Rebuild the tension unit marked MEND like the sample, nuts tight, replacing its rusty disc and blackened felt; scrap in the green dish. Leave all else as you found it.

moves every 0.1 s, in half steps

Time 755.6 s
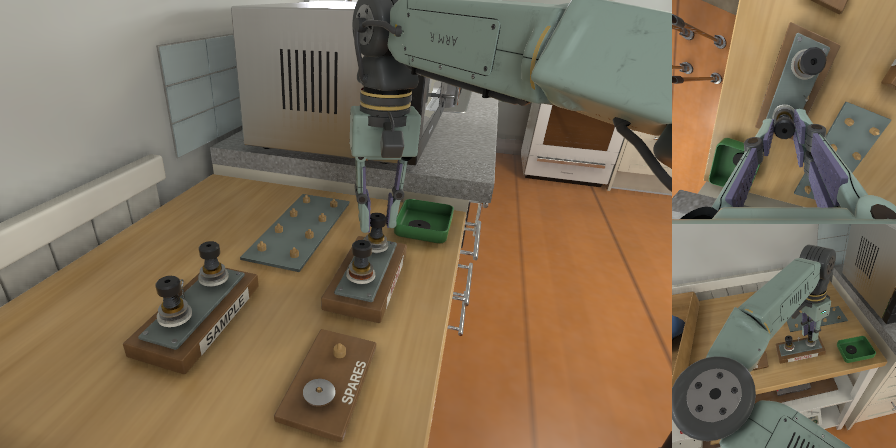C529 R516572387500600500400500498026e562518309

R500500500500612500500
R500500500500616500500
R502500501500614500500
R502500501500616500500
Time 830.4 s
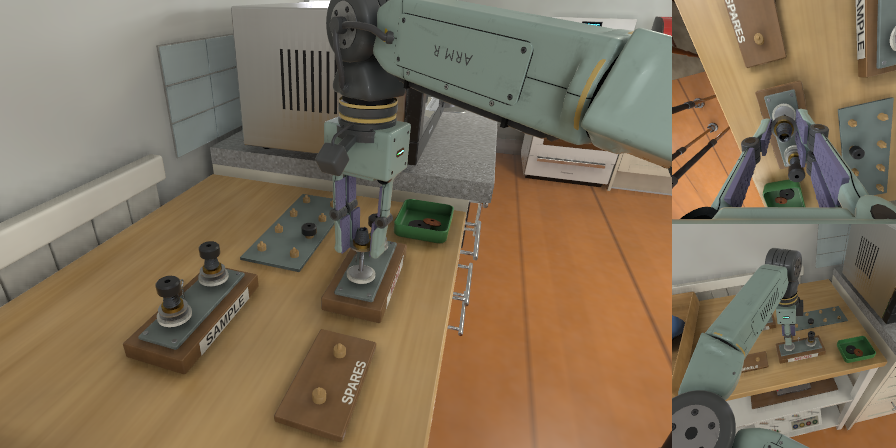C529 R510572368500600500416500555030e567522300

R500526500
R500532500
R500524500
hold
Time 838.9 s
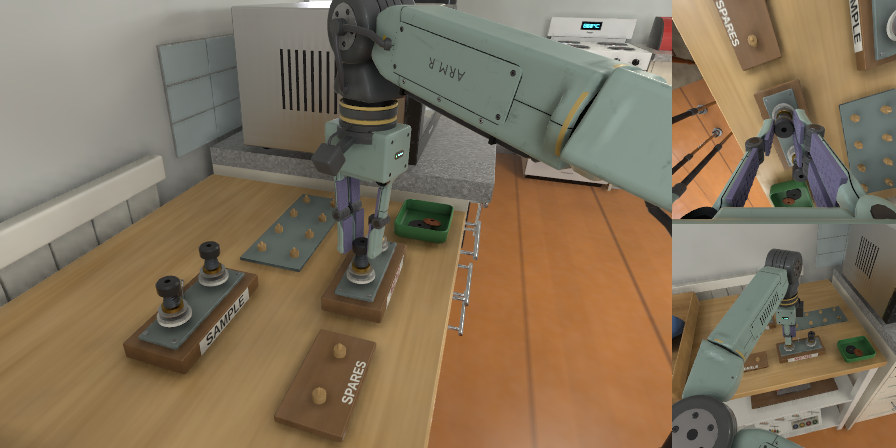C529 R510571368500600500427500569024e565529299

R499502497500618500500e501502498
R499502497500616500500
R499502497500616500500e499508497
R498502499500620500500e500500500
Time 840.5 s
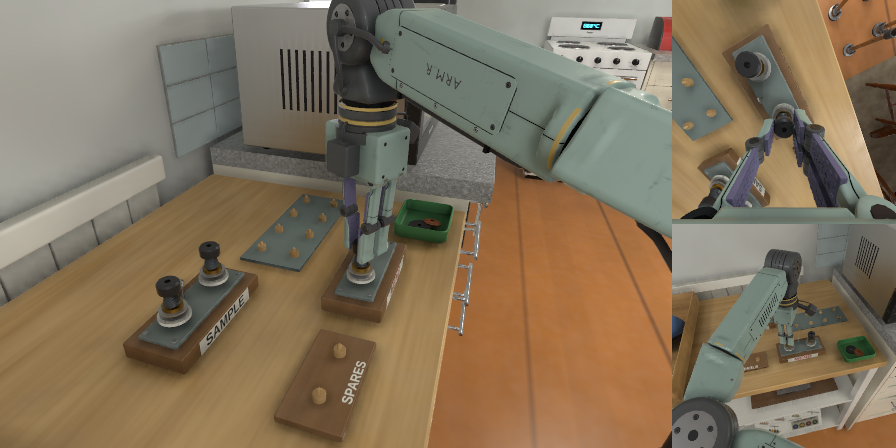C529 R509572368500600500560500420023e564530299

R502504501500618500500e500500500
R502504501500616500500e502494501
R502504501500620500500
R502504501500616500500
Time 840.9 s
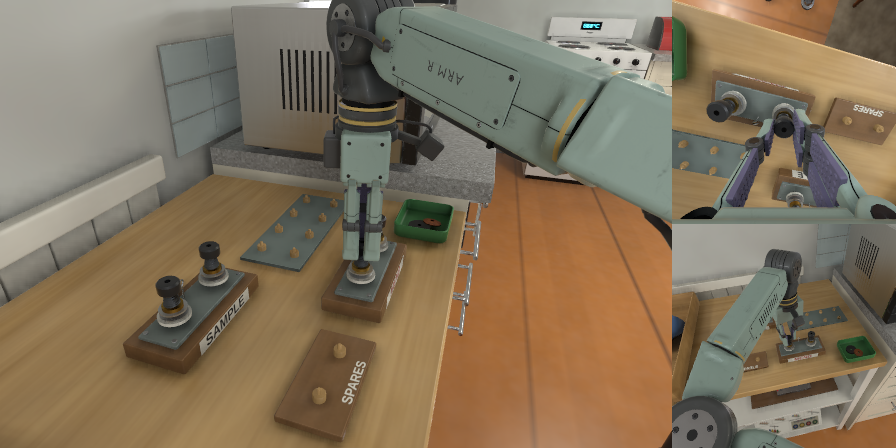C529 R509572368500600500481500402023e565530299

R502504501500608500500
R502504501500570500500
R501504498500530500500
hold
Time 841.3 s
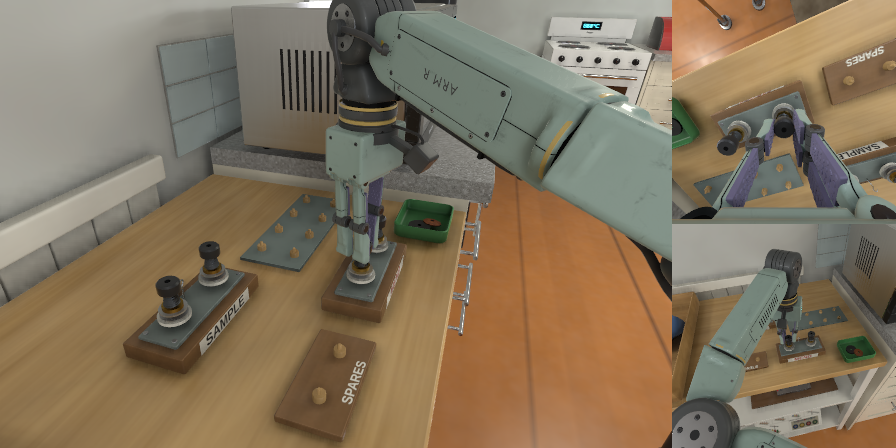C529 R509572368500600500434500425023e563534299

hold
R500500500500500500500
hold
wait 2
R500502500500452500510
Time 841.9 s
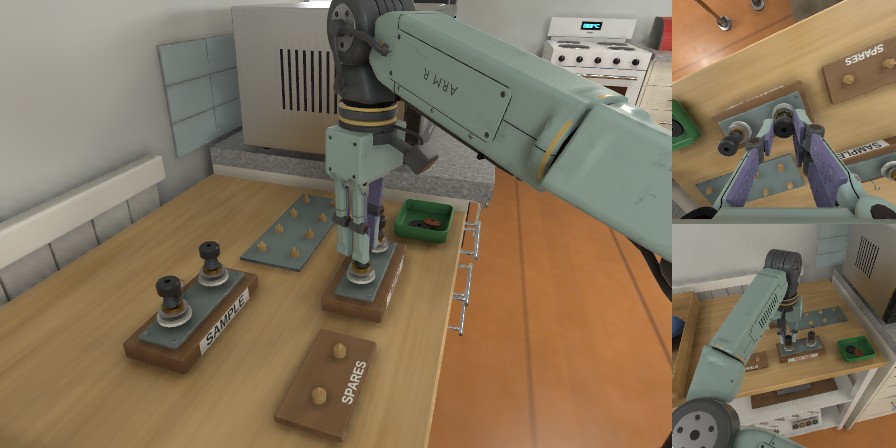C529 R509572368500600500434500425023e563534299

R501502498500406500508
R501500498500384500500
R500500500500386500500
R499500502500384500500
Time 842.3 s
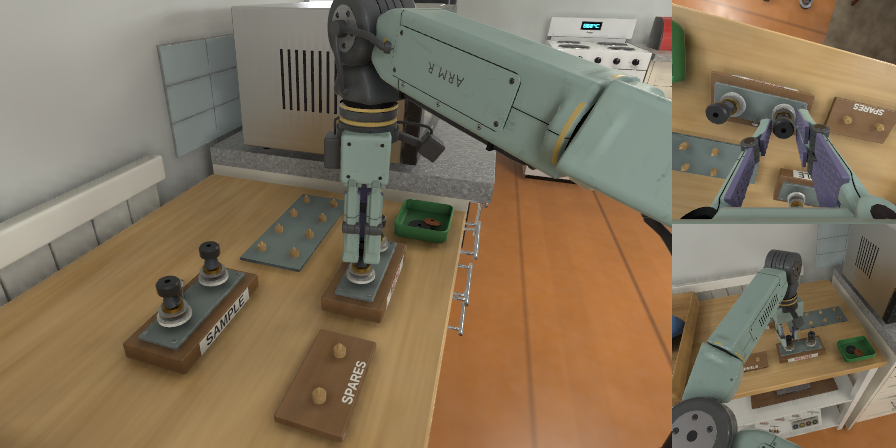C529 R510572368500600500499500400032e565529299

R500500500500382500500
R500498500500382500500
R500500500500384500500e515462505
R498500499500382500500e510478503
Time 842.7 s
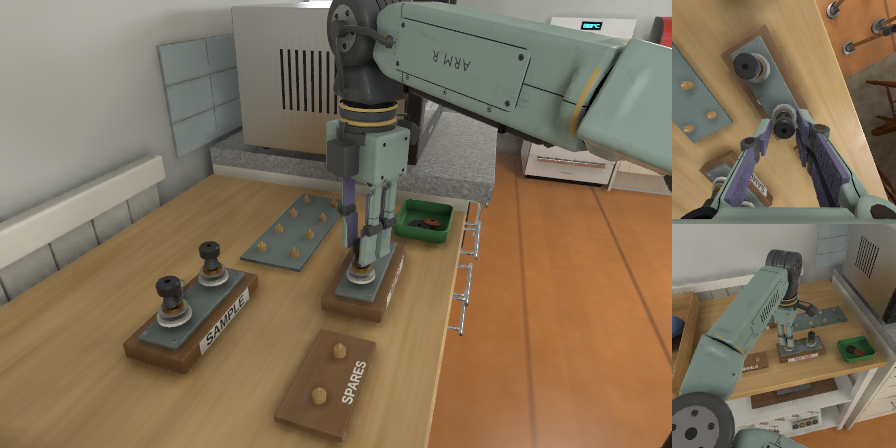C529 R510572368500600500574500432032e567522300

R499500497500386500500e503494499
R500500500500386500500e501498498
R500500500500384500500e499504497
R502500501500384500500
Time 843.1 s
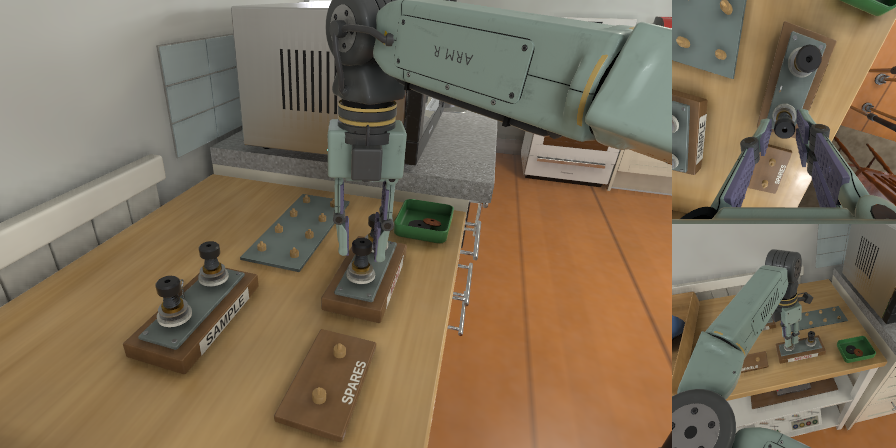C529 R509572368500600500600500496032e568521300

R500500500500382500500e499508497
R501500498500384500500
R500502500500384500500e499506497
R501498498500382500500e501500498
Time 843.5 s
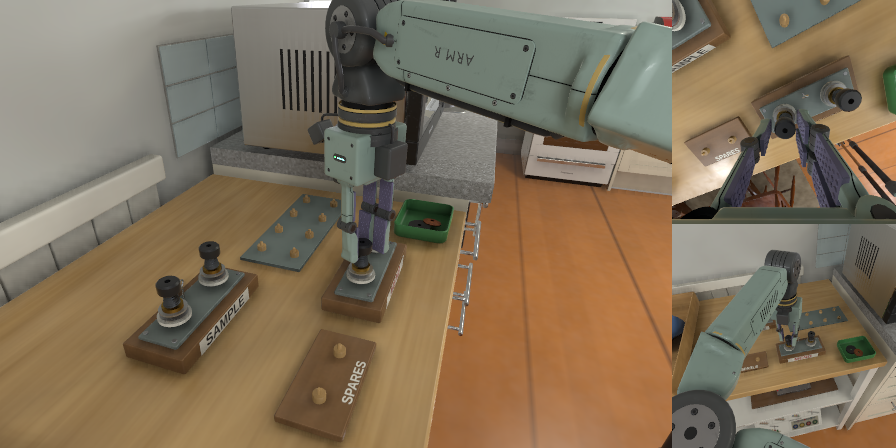C529 R509572368500600500563500578032e568521300

R500500500500382500500e501500498
R500500500500382500500e501502498
R502500501500384500500
R502500501500382500500e498506499
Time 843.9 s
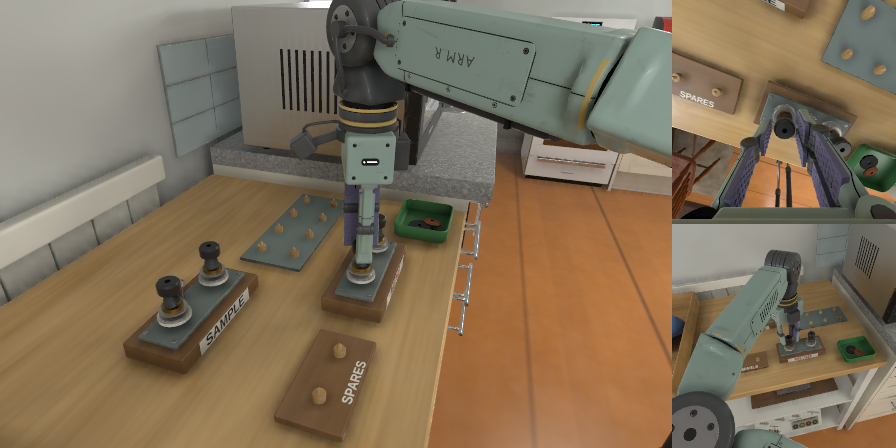C529 R510572368500600500486500599032e568521300

R500500500500382500500
R499502502500384500500e498506499
R500500500500382500500e500500500
R500500500500384500500e500500500
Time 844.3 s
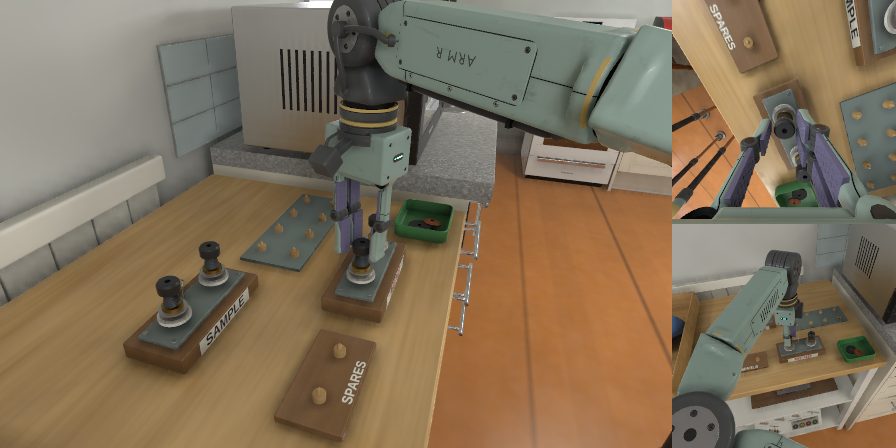C529 R510572368500600500424500566032e568521300

R500500500500382500500e498504499
R500500500500384500500
R499500502500392500500
R500498500500428500500
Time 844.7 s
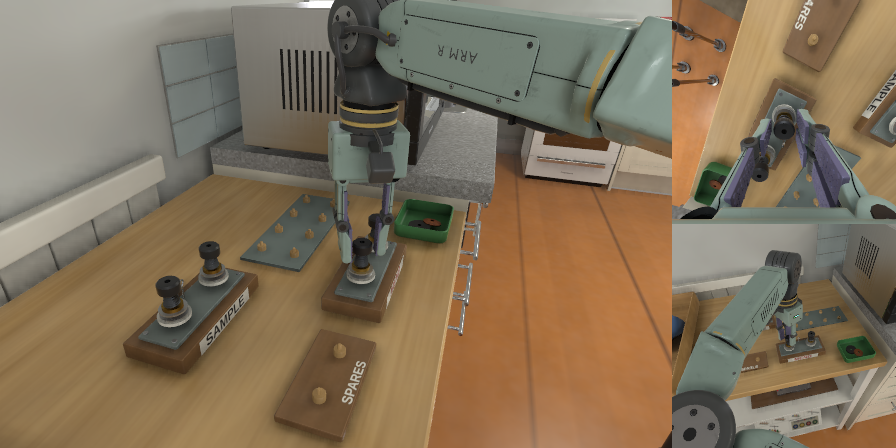C529 R510572368500600500402500480032e569519300

R500498500500470500500
hold
R500500500
R502500501500504500488
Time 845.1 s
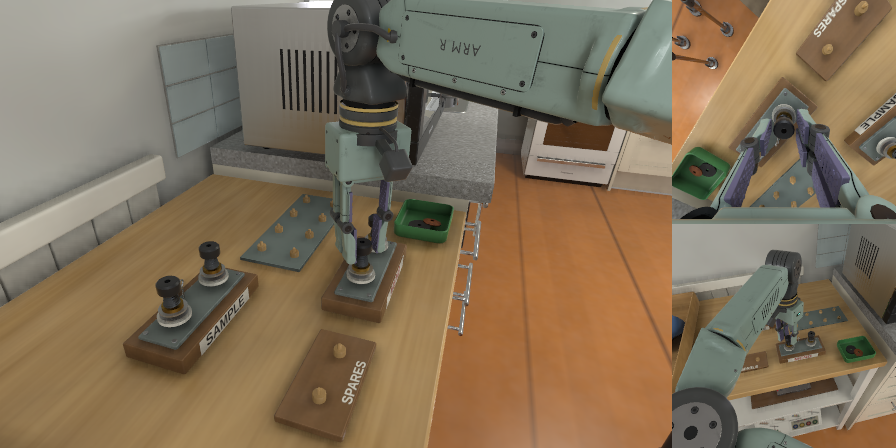C529 R510572368500600500406500467032e570518300

R500500500500510500500
R500500500500522500500
R500500500500556500500e491522496
R500500500500592500500
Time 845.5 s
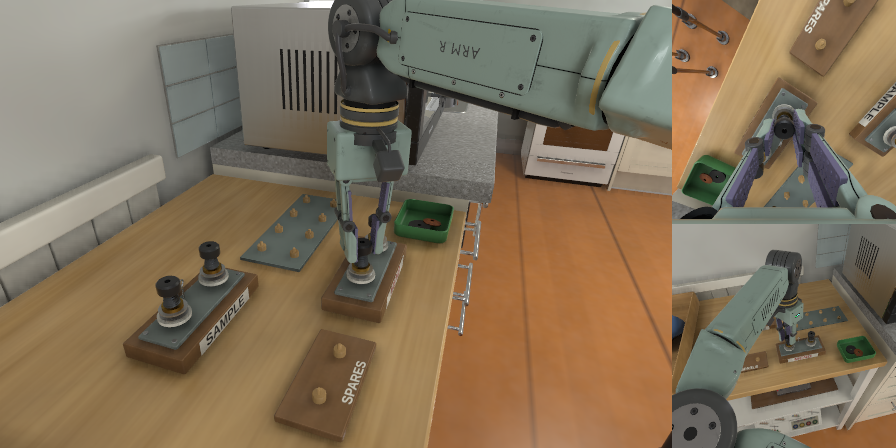C529 R510572368500600500402500478024e569519300

R500500500500610500500
R500500500500614500500
R500500500500614500500
R500500500500616500500e486538497
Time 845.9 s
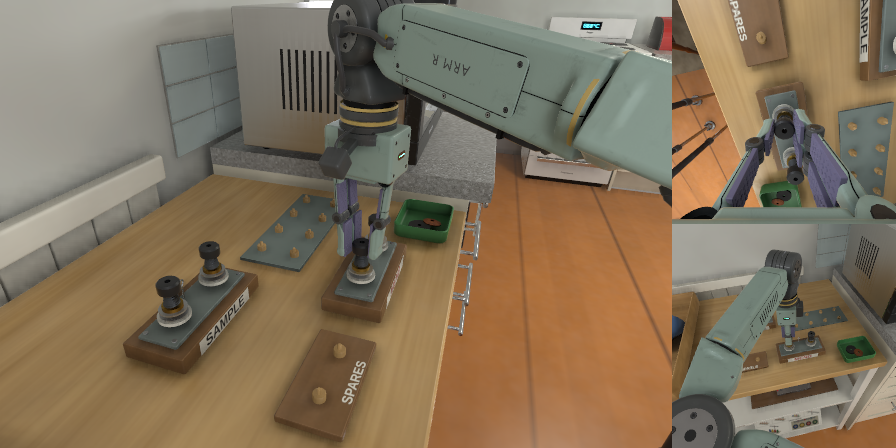C529 R510572368500600500420500560024e566526299

R500500500500616500500
R500500500500614500500e498506499
R500500500500614500500
R500500500500618500500
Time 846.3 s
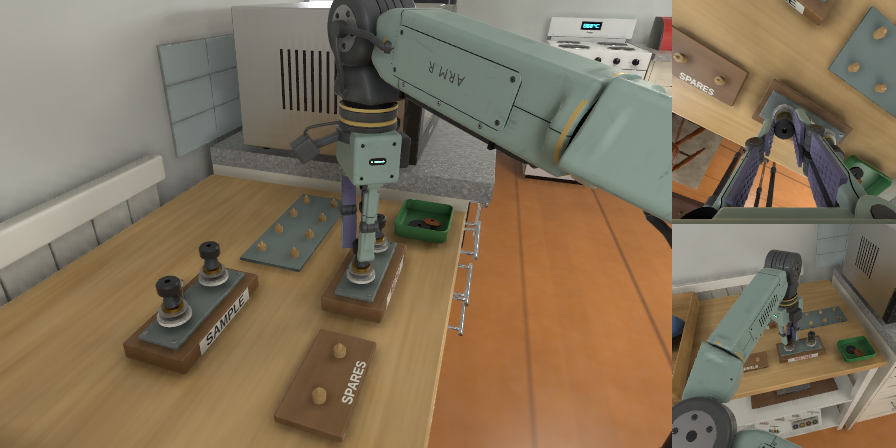C529 R510572368500600500479500598023e565530299

R500500500500616500500e500500500
R500500500500616500500e502492501
R500500500500616500500e502494501
R500500500498614499500e502494501
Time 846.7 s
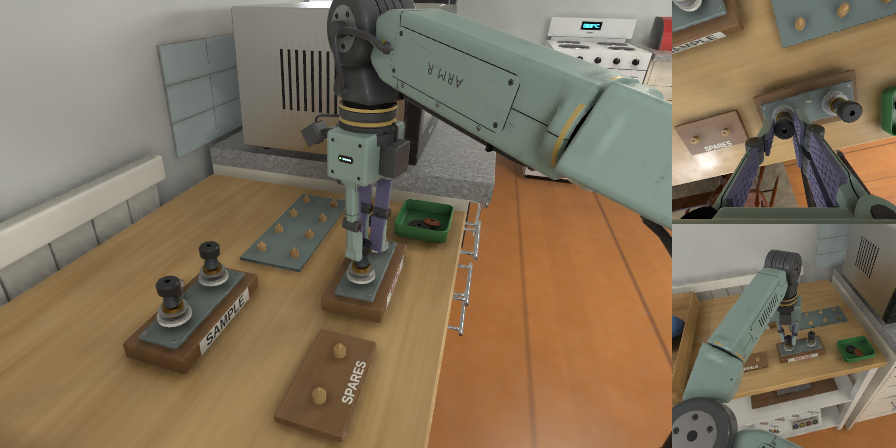C529 R509572368500600500565500576023e565530299

R500500500498616499500
R500500500500616500500e497506501
R501500498500616500500e503494499
R501502498500614500500
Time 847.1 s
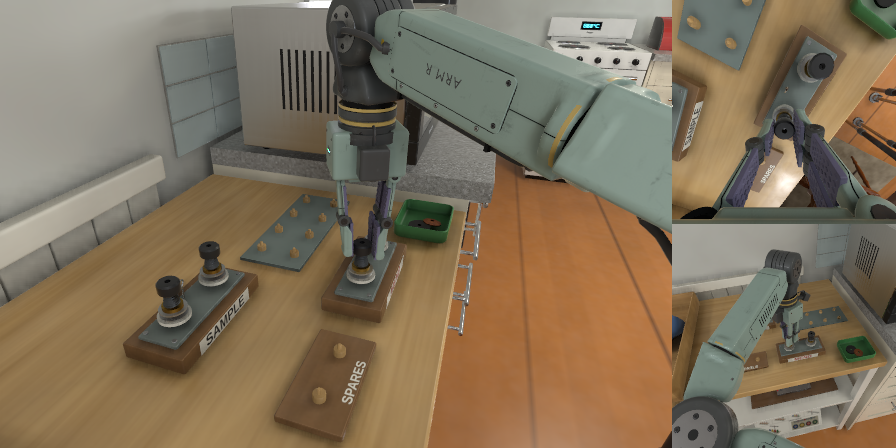C529 R509572368500600500600500504023e565530299

R501502498500616500500e498506499
R500502500500618500500e502496501
R500502500500616500500
R500502500500614500500e503496499
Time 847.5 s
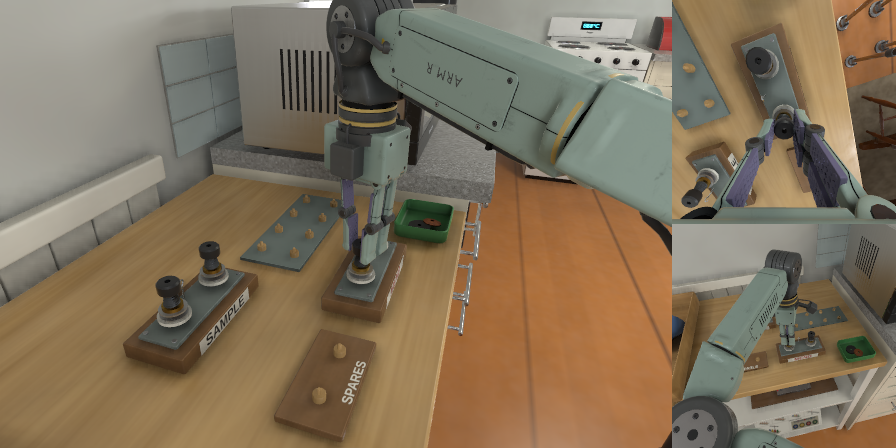C529 R510572368500600500578500438023e564530299

R501502498500614500500e503494499
R501502498499614502500
R501502498499616502500e501502498
R500502500500616500500e502496501
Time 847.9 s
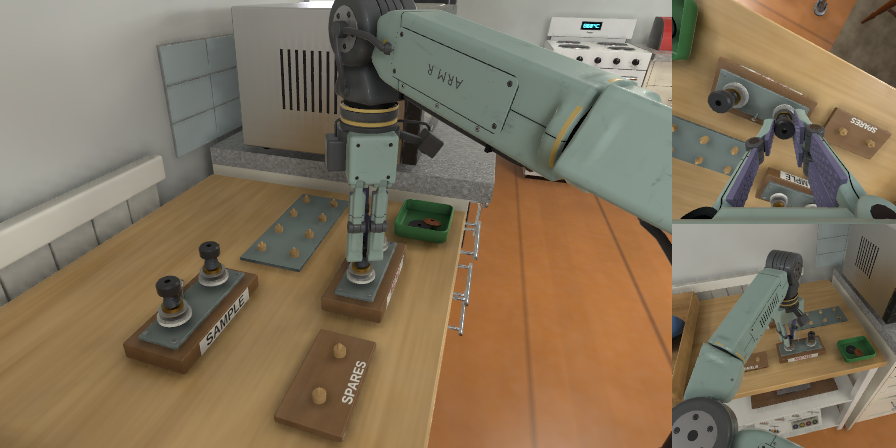C529 R510572368500600500498500400023e565530299

R500502500500614500500
R500502500500608500500
R500502500500572500500
hold
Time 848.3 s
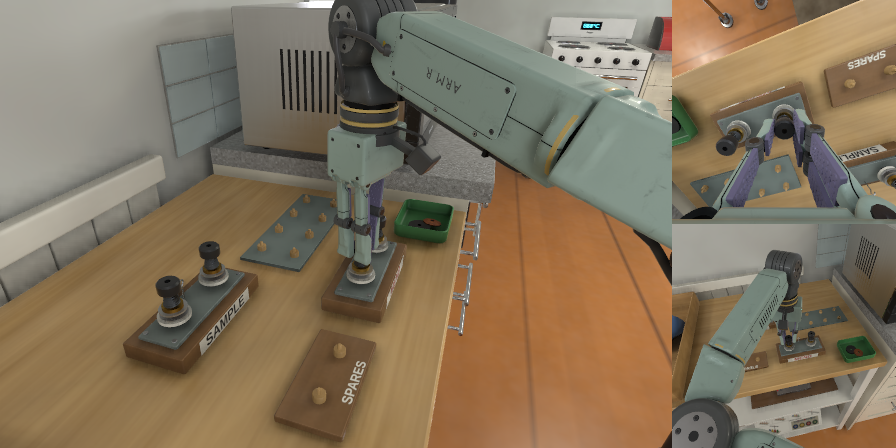C529 R510572368500600500437500422023e564533299

hold
R500502500500500500500
hold
R500502500500492500510
R500502500500454500508
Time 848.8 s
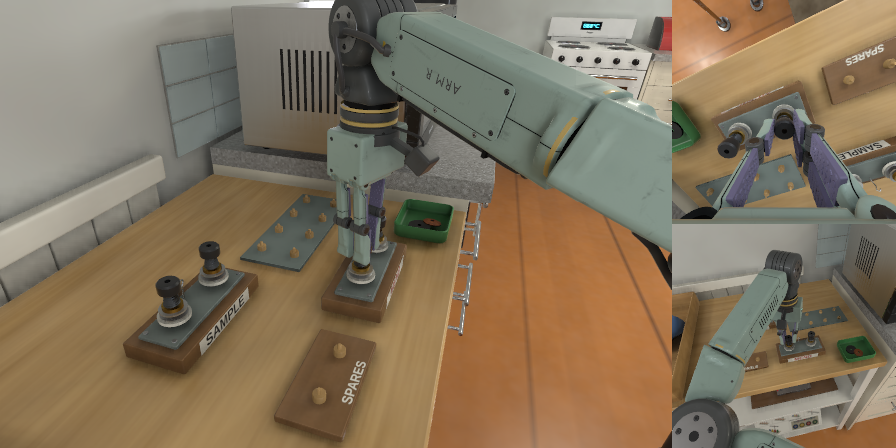C529 R510572368500600500433500426024e564533299

R500500500500412500500
R500498500500390500500
R499498502500384500500
R498500499500384500500e512464504
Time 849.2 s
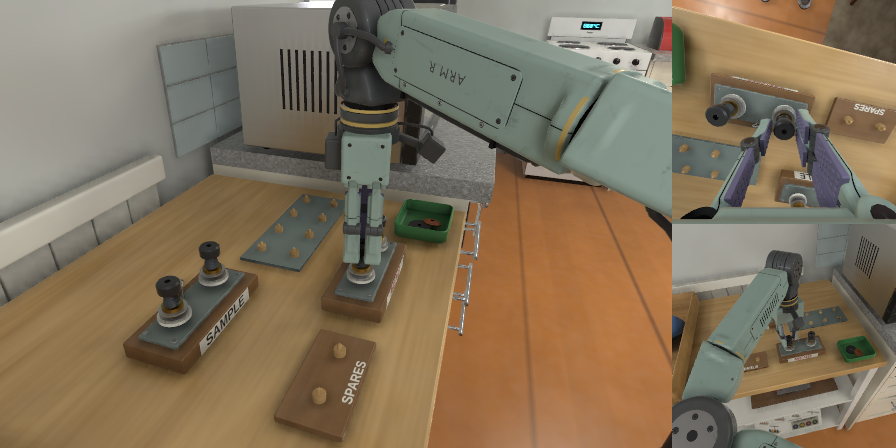C529 R510572368500600500498500400032e565528299

R498500499500384500500
R500500500500384500500
R500500500500384500500e508482502
R500500500502382501500e504492500
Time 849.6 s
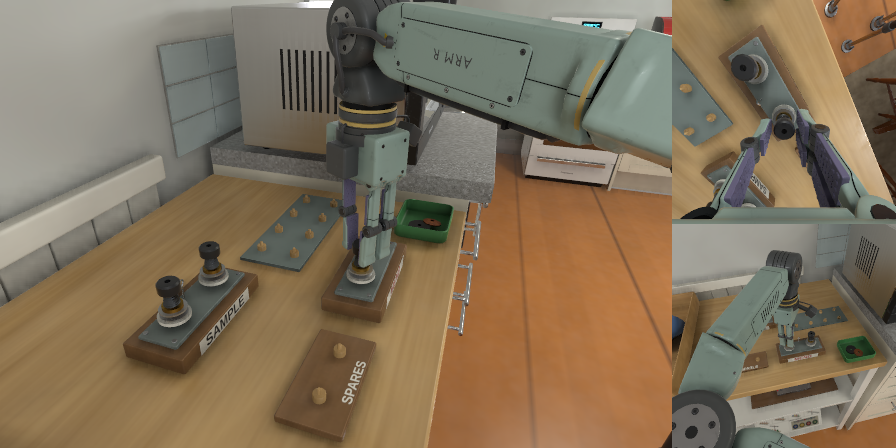C529 R510572368500600499572500430032e568522300

R500500500502382501500e503496499
R500500500500382500500e498504499
R500500500500384500500
R500500500500386500500e498506499
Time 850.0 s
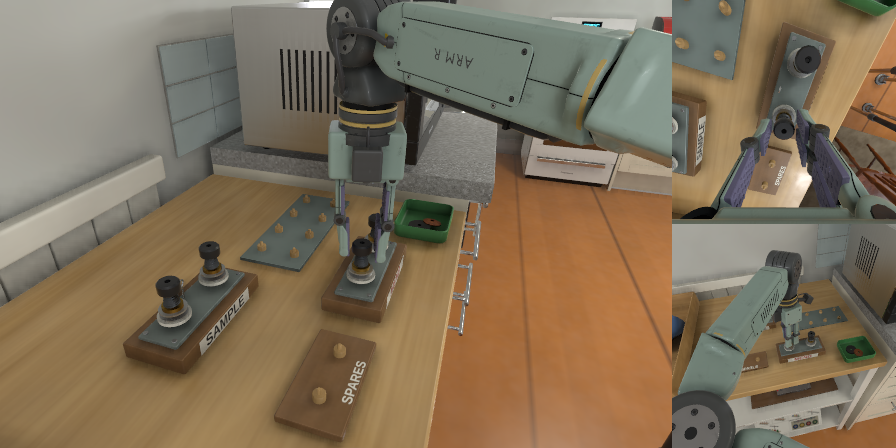C529 R510572368500600500600500506032e568521300

R501498498500384500500
R500500500500384500500e498506499
R501500498500384500500e501500498
R500502500500384500500e501500498
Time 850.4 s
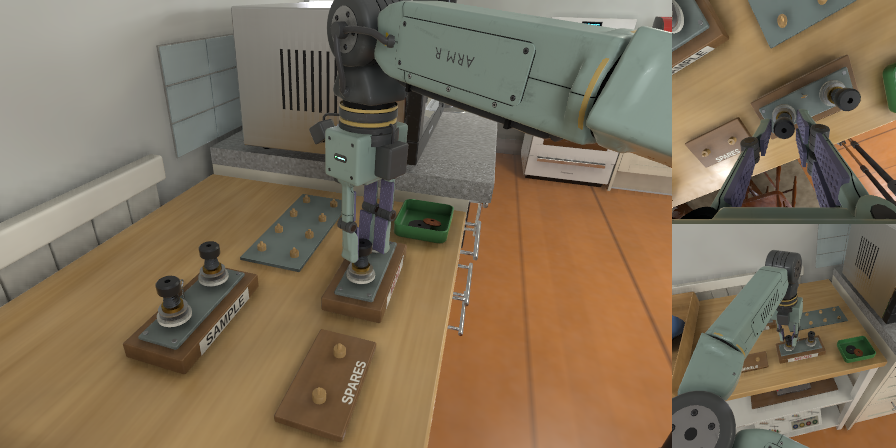C529 R510572368500600500564500577032e568522300

R500500500500382500500e498504499
R500500500500382500500
R500500500500382500500e498504499
R500498500500384500500e500498500
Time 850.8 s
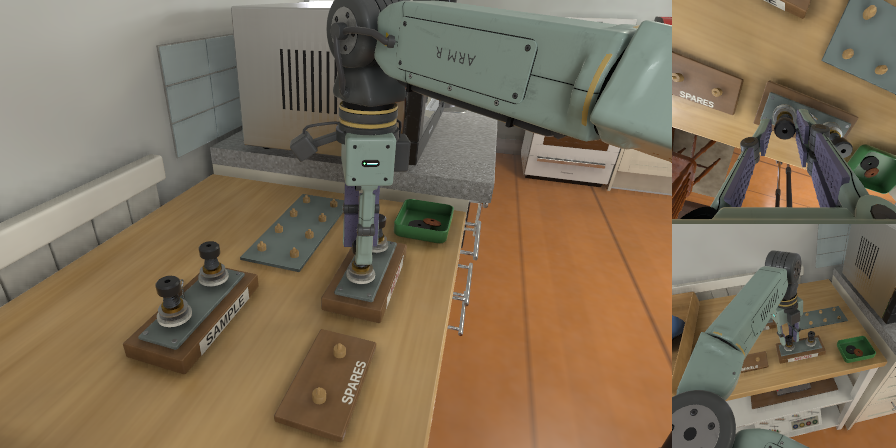C529 R510572368500600500496500600032e568521300

R502500501500386500500e498504499
R500500500500384500500e500500500
R502500501500380500500e502498501
R500500500500382500500e500502500
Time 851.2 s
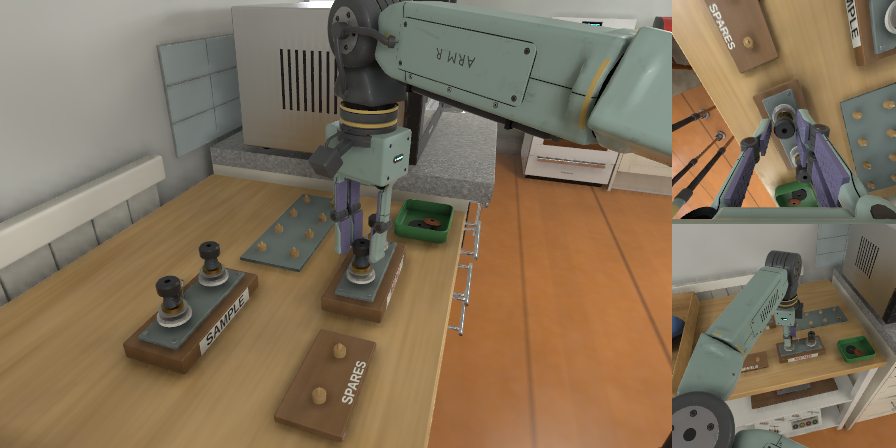C529 R510572368500600500418500557032e568521300

R500500500500386500500
R499500502500384500500e509478504
R500500500500388500500
R500500500500428500500
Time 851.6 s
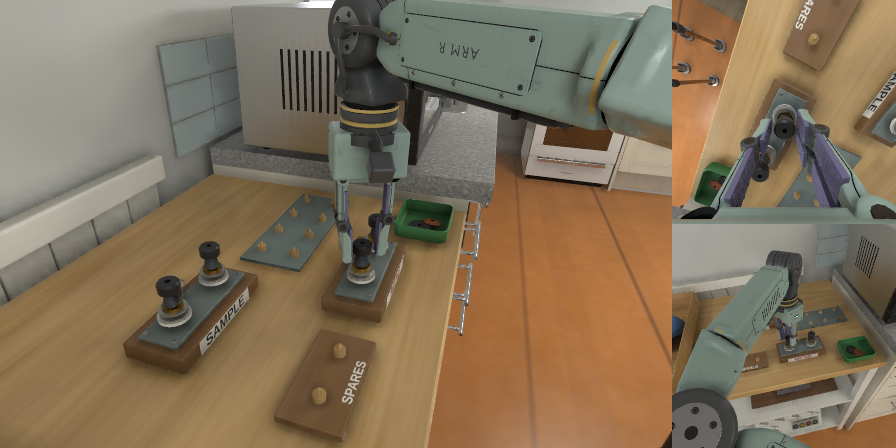C529 R510572368500600500401500489032e570518301

hold
hold
hold
R500498500500508500488
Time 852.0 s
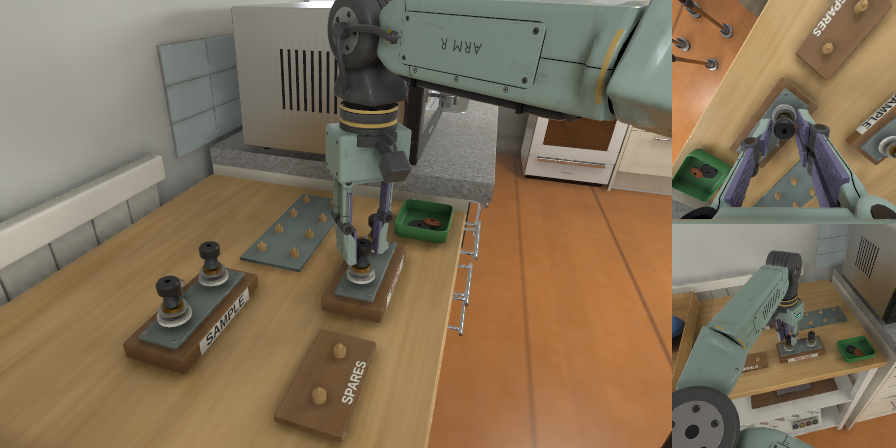C529 R510572368500600500405500469032e570516301

R500498500500522500500
R500498500500558500500
R500500500500592500500
R500500500500610500500
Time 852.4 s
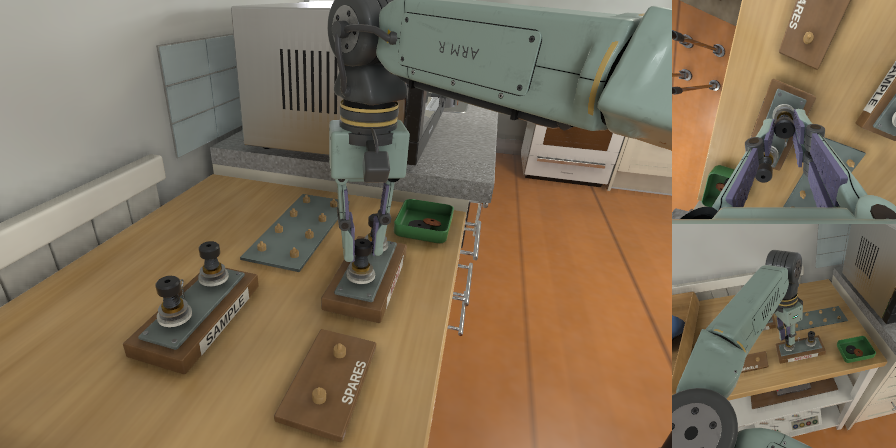C529 R510572368500600500400500505024e569519300

R500500500500612500500
R500500500500614500500e485540495
R500500500500614500500
R500500500500618500500
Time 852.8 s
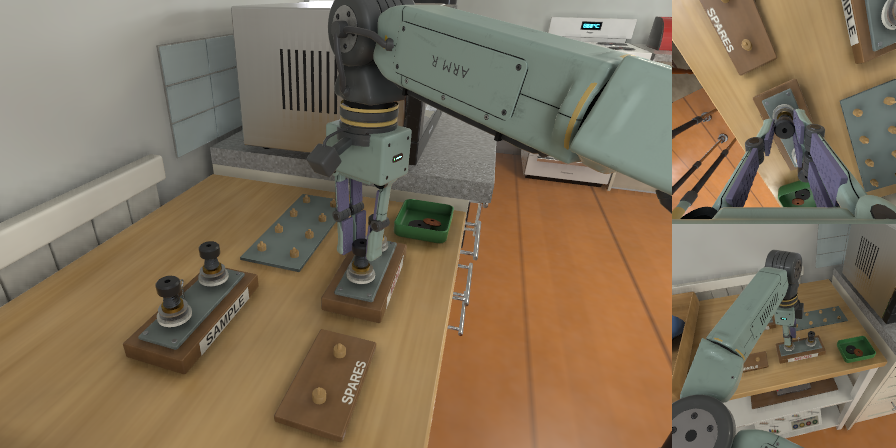C529 R510572368500600500427500568024e566527299

R500500500500616500500
R500500500500614500500e496510500
R500500500500616500500e500500500
R500500500500614500500
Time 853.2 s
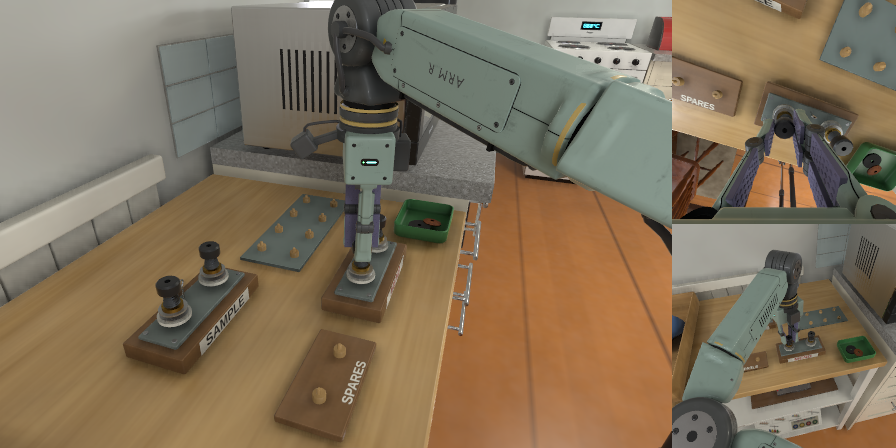C529 R510572368500600500510500600024e565530299

R500500500500614500500e503494499
R500500500500614500500
R502500501500614500500
R502500501498614499500e499498502
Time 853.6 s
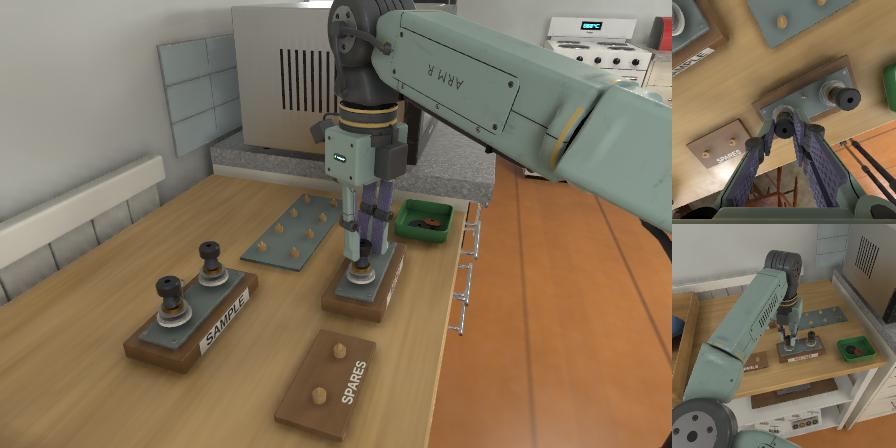C529 R509572368500600500579500562024e564531299

R502500501498616499500e501490503
R502500501500616500500
R502500501500614500500e503496499
R502500501500614500500
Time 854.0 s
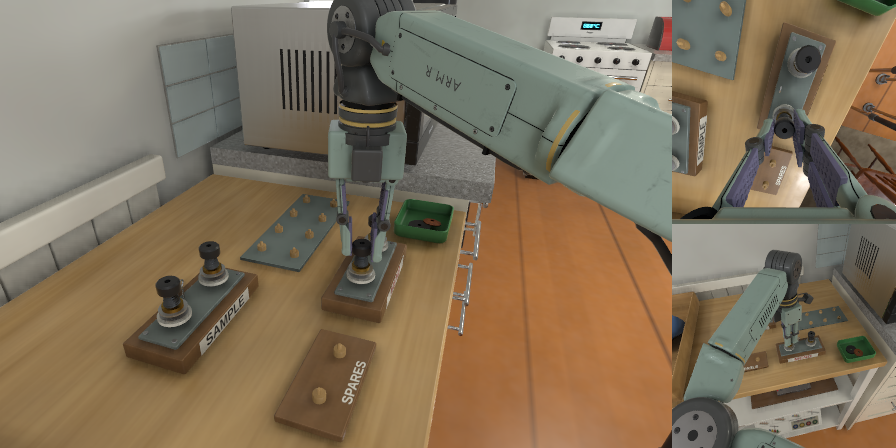C529 R509572368500600500599500485024e565530299

R502500501500614500500e499500502
R502500501498618499500e502494501
R503500499498616499500
R503500499500616500500e498506499
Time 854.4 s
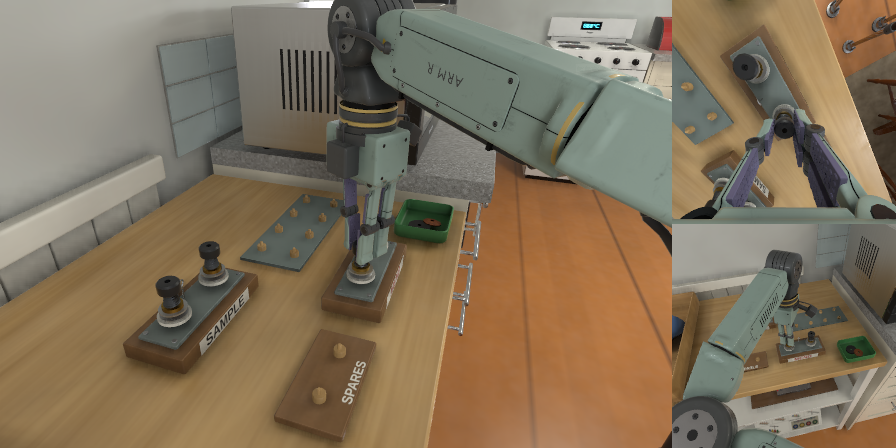C529 R510572368500600500557500418024e565530299

R503500499500614500500e503494499
R503502499498614499500
R501502498498616499500
R501502498498614499500
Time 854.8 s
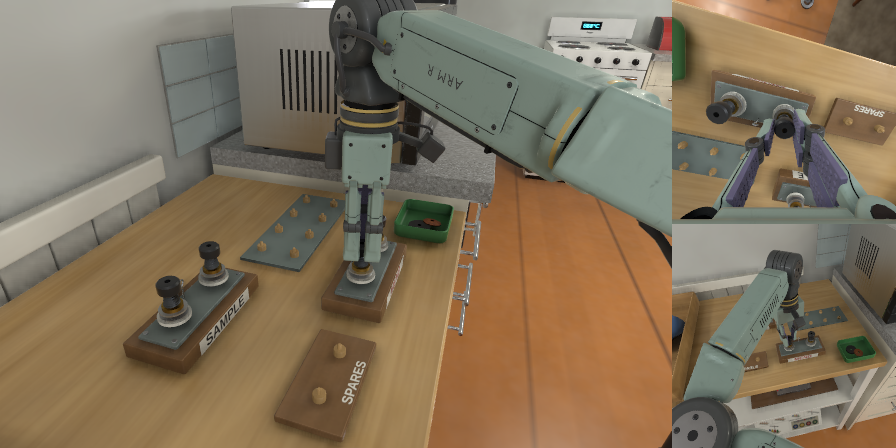C529 R510572368499600500491500400024e564532299

R501502498500610500500
R501500498500570500500
hold
hold
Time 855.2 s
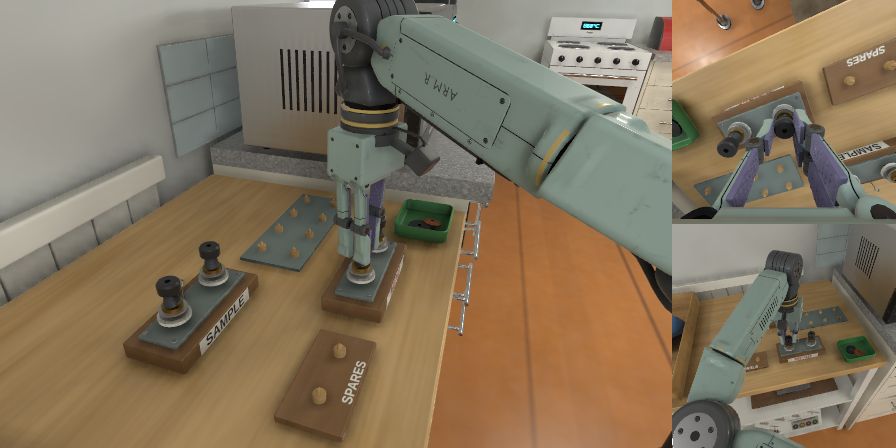C529 R510572368499600500434500424024e563535299

hold
R500500500500454500510
R500500500500410500508
R500500500500388500500e511468501
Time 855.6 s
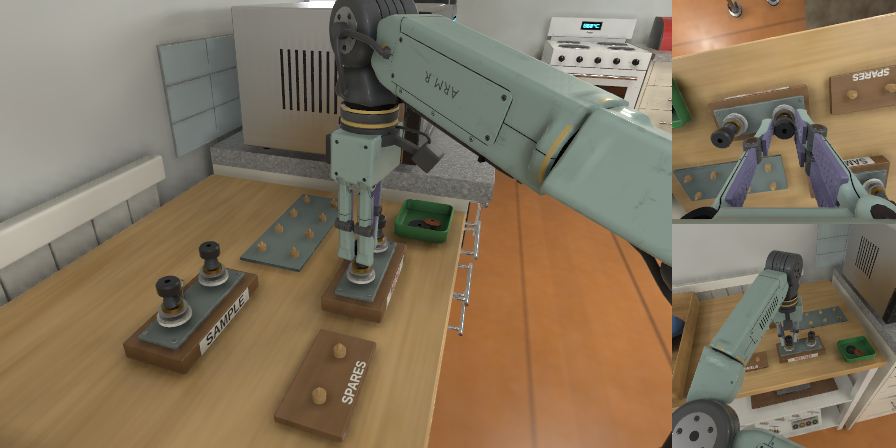C529 R510572368499600500459500409031e564534299

R500500500501384498500
R498500499501382498500
R500500500500382500500
R500500500500386500500
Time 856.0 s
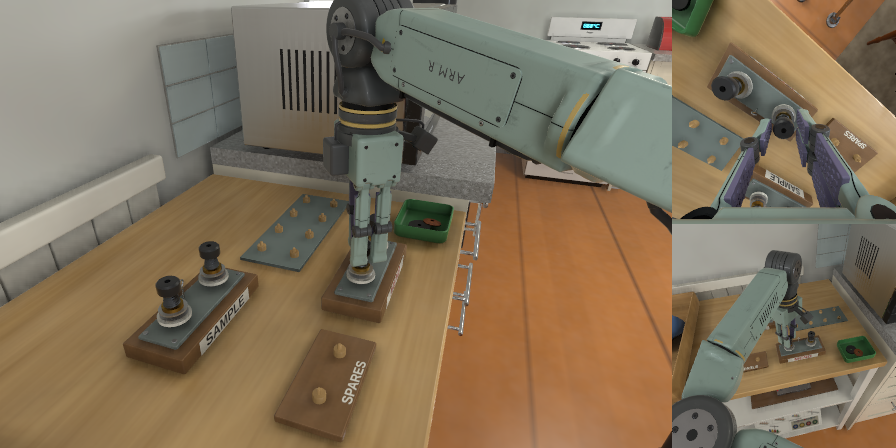C529 R510572368500600500539500408032e566527299

R500500500500384500500
R498500499500384500500
R500500500500386500500e508480502
R500498500500384500500e504490500
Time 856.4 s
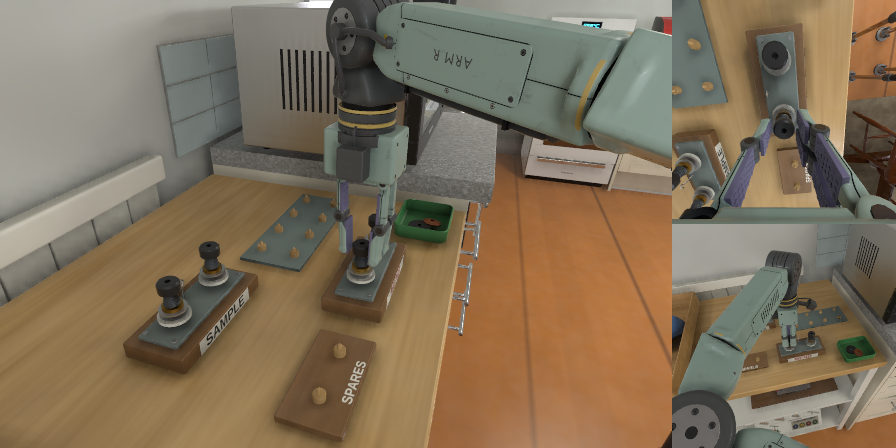C529 R510572368500600500594500466032e568521300

R500500500500384500500e498504499
R500500500500382500500e499506497
R500500500500384500500
R501500498500384500500e503496499
